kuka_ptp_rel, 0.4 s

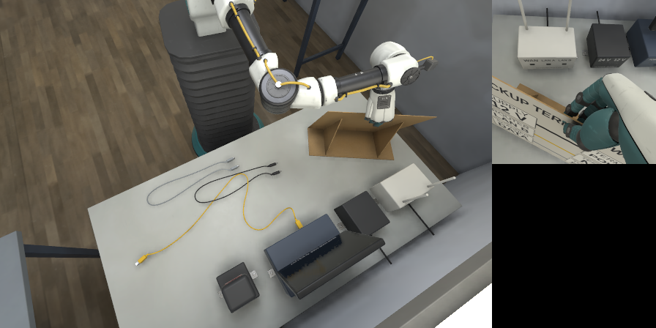R joints 14 73 85 -129 89 -73, 436 -559 1034, 41 22 -89, -24 -91 -34, 0, tips 14 39 124, 24 51 125, 2 50 124, -10 40 63, -21 40 56. Torso joints 407. Base. Camera -131 -863 1682, 12 37 -92, 96 -28 1

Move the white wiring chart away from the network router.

PTP_REL {A1 3.10, A2 1.22, A3 1.75, A4 1.10, A5 3.52, A6 -1.03}
SET_thumb({thumb_x 0.7, thumb_y 0.9, thumb_z -0.3})
SET_ring({ring_x 0.1, ring_y 0.0, ring_z -2.3})
SET_little({little_x -0.6, little_y 0.1, little_z -1.3})
